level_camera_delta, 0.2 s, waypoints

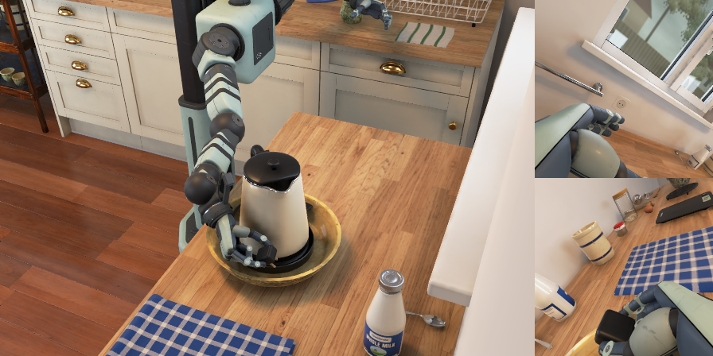R -33 857 862, 92 31 -22, -31 29 -90, 20, tips 11 17 104, 12 60 105, 6 38 53, -8 36 47. L 277 682 1644, -32 10 -94, -95 -5 32, 81, tips 13 10 103, 18 -89 104, 3 -89 105, -11 -90 102. Camera 951, -2 61 79, 100 3 0

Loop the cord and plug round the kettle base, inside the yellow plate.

R501509502504501500485t502514497i502486497m500500500r500500500 L500500501500500500500
